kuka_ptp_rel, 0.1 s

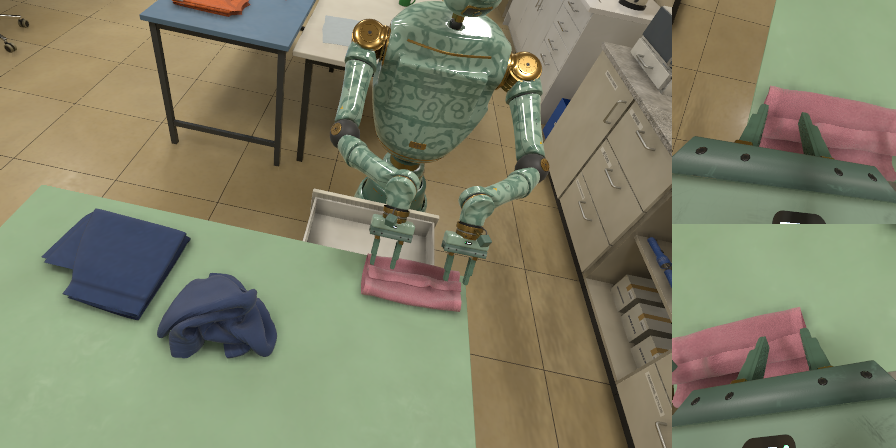R joints 59 6 -49 68 44 -92 69, 668 -76 884, 56 -2 -83, 0 -100 2, 45. L joints 64 18 -61 74 54 -86 73, 667 128 880, 57 2 -82, -1 -100 -2, 43. Torso joints 319. Base. Camera 1368 -222 1756, -68 0 -74, -15 98 14

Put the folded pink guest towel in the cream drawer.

R: PTP_REL {A1 0.08, A2 -0.08, A3 -0.03, A4 -0.29, A5 -0.02, A6 0.19, A7 -0.12}
L: PTP_REL {A1 0.04, A2 -0.08, A3 -0.01, A4 -0.26, A5 -0.01, A6 0.16, A7 -0.15}
